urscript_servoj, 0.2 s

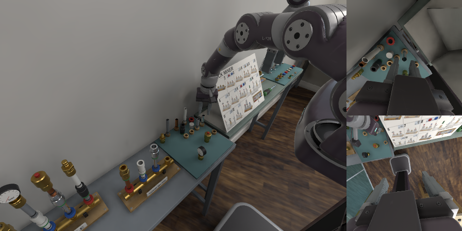R joints -13 2 18 126 0 34 13, 327 -126 383, 0 0 -100, 0 -100 0, 94. L joints -23 70 22 52 0 36 -27, 516 -8 109, 0 0 -100, -77 -64 0, 30. Torso joints 945. Base. Camera 124 585 677, 54 -53 -65, -69 -72 1
servoj([-0.2353, 0.0389, 0.3187, 2.1985, -0.0006, 0.5859, 0.2356]) # right
rq_move(0) # right
servoj([-0.4077, 1.2232, 0.3812, 0.9097, 0.0000, 0.6216, -0.4660]) # left
rq_move(173) # left
set_torso([0.945])
set_base([0.000, 0.000, 0.0000])

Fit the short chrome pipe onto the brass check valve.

servoj([-0.4055, 1.2795, 0.3707, 0.8713, 0.0001, 0.6144, -0.4683]) # left
